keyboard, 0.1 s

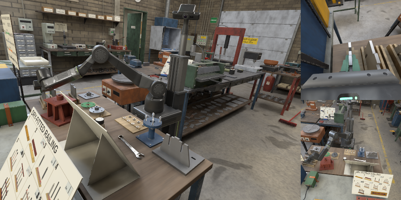R -718 445 1196, -45 67 59, 80 0 60, 8. Base. Camera 548, 3 35 94, 100 -9 0

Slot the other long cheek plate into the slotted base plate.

> a1 r6 x8
